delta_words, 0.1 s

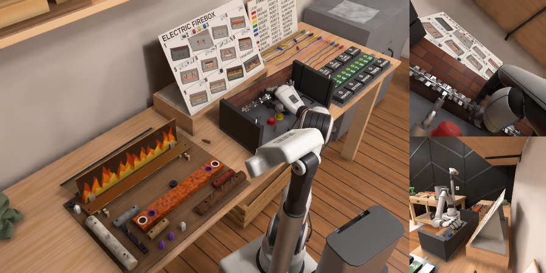R 277 1132 1469, -56 55 63, -34 -84 43, 6, tips 19 48 176, 22 88 178, 9 64 89, -14 61 79, -32 60 72. Base. Camera 1199, 0 68 73, 100 0 0

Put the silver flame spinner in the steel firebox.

R right 1 close 6t501503499i500497499m500500500r500500500l500500500 B500500500
